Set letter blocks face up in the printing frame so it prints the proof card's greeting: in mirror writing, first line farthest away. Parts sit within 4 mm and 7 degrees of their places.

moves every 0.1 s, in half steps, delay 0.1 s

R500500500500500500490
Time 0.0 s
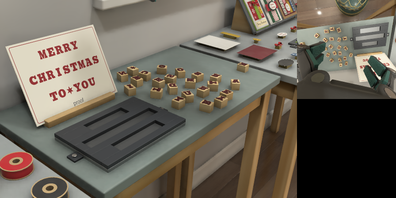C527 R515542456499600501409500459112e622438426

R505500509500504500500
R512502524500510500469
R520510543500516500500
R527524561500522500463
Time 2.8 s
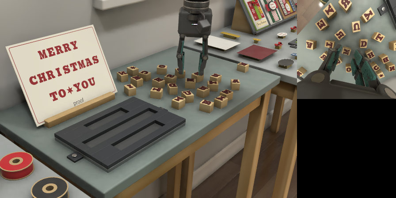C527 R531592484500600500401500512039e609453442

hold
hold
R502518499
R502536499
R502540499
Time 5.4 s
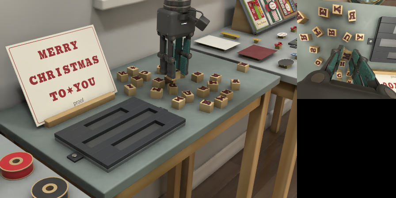C527 R515588468500600500429500429027e609460450

R446502448498414501500e483538527
R448502447500414500500e481540527
R448500447500412500500
R446500448498412501500
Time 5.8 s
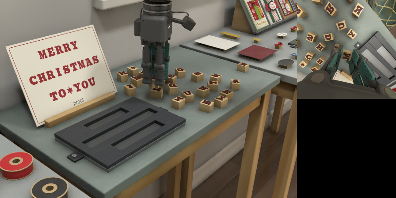C527 R503588456500600500488500401027e604468456

R446500448498414501500e471542522
R450502450498420501500e470542520
R456502456498426501500e470538514
R464506463498438501500e472532510
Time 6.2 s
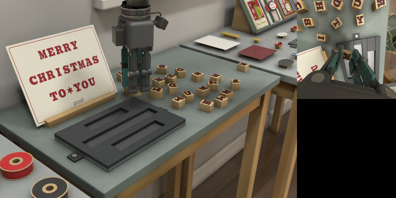C527 R492588445500600500549500413027e597477459

R473508471500454500500e477526506
R482508481501470502500
R491506492501484502500
R496502495
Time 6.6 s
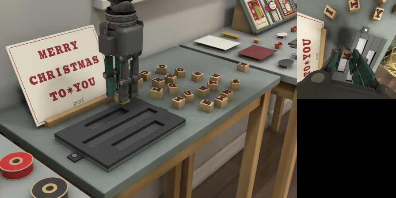C527 R487590440500600501574500433027e593481460

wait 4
R500500500
hold
hold
R501514502
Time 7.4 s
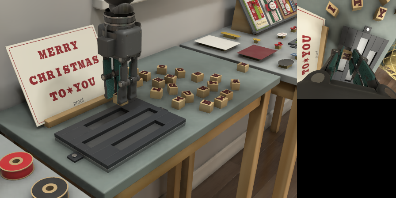C527 R486590440500600501574501433027e593481460

R501528502
R501530502
R501522502
R503518503
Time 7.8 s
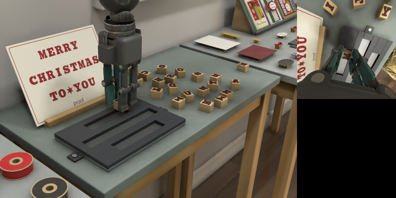C527 R487596440500600501574500433027e592483461

R503516503e501514510
R501510502e502512509
Re501504502
hold
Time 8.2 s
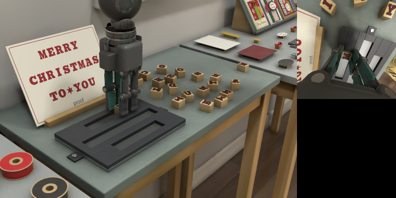C527 R487598440500600500574501433027e592485462

hold
hold
R501502502499500498510
R501502502499500498507
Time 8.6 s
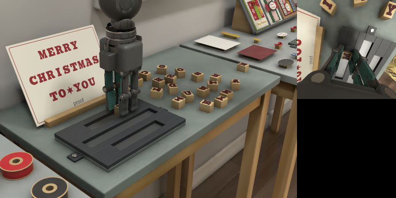C527 R487598441500600500574500433037e592485462

R500500500
hold
hold
hold
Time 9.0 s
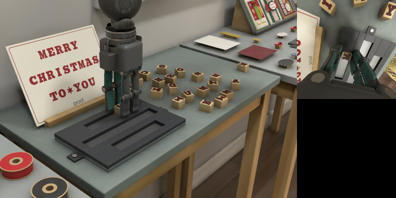C527 R487598441500600500574500433034e592485462

R500480500
R501464502500498500505
R507466512
R517482527500498500500
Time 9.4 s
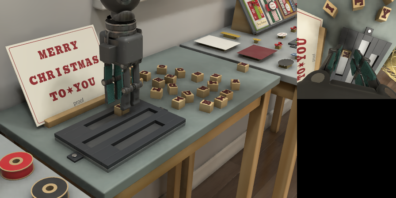C527 R488593442500600500575500434039e594483462

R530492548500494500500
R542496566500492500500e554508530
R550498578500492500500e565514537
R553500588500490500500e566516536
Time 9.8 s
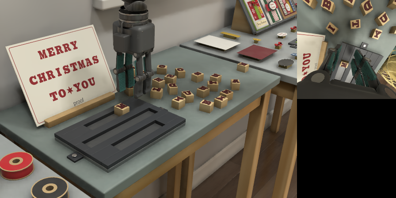C527 R496591455500600500578500438039e605484467

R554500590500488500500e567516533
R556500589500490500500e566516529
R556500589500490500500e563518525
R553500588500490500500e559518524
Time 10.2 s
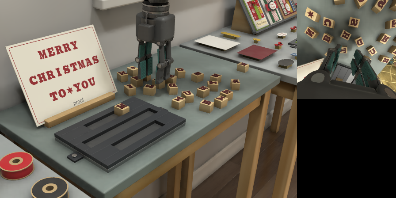C527 R509591475500600500583500444039e620488474

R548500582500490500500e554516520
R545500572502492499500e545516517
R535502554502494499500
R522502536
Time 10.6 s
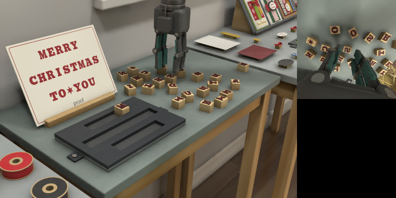C527 R519592492500600500587500450039e631492478

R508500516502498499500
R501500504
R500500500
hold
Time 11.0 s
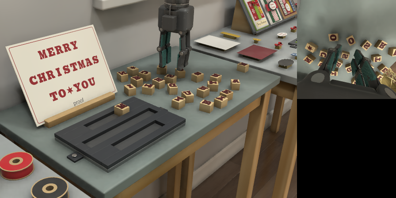C527 R520592493500600500587500451039e631492478

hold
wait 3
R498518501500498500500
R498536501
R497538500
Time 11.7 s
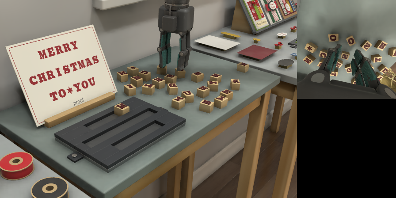C527 R520596494500600500587500451039e630493479

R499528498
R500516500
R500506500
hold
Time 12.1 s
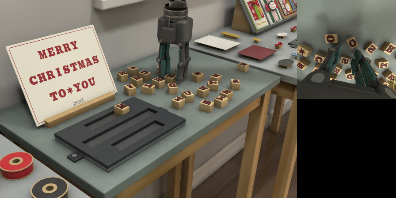C527 R520600494500600500587500451039e629495479

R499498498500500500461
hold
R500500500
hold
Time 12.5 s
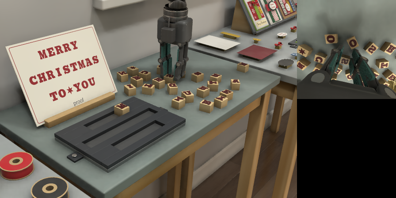C527 R520600494500600500587500451027e629495479

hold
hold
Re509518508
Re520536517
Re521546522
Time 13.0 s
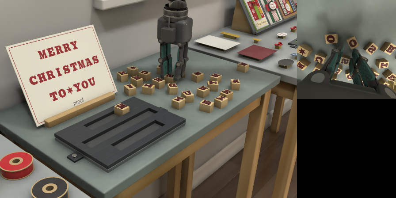C527 R520600493500600500587500451027e631499481

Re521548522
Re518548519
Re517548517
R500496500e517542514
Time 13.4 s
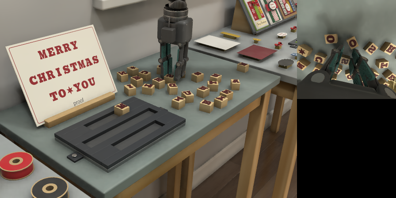C527 R520600494500600500587500451027e635509485

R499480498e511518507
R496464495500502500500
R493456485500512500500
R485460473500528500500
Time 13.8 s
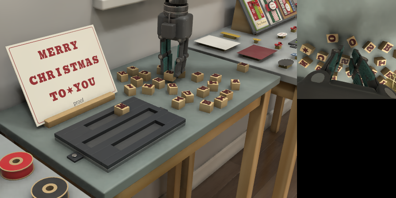C527 R519594493500600500586500449027e636509485

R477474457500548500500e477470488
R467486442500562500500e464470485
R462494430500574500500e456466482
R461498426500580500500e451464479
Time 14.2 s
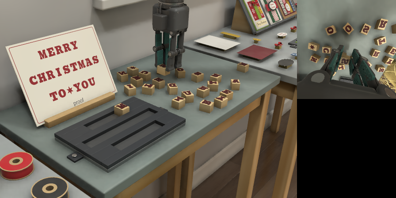C527 R512589480500600500554500416027e629502482

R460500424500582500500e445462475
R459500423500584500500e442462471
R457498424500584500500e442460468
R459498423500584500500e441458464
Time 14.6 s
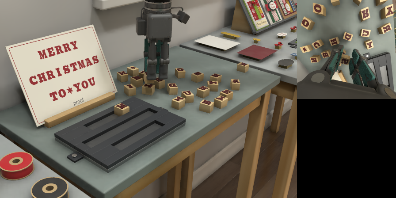C527 R504590466500600500502500400027e616493476

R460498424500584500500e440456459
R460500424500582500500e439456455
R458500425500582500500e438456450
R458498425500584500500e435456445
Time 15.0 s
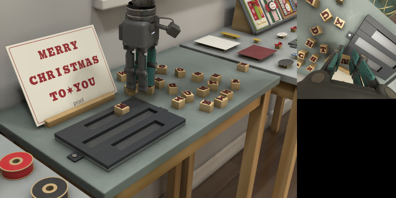C527 R495589449500600500442500418027e602483465

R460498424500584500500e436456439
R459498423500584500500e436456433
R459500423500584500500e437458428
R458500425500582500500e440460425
